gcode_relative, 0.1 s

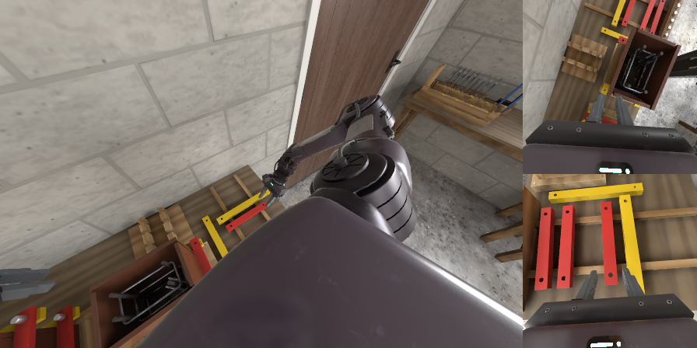R 346 -379 64, 14 53 -84, 97 -25 0, 46. L 460 190 409, 0 -26 -97, -100 -1 0, 21. Base. Camera 102 -58 811, 38 -46 -80, -77 -64 0

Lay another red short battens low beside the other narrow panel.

T1 G91 G1 X0.2 Y0.9 Z-4.9 A-0.2 B-0.1 C-0.2 S45.5
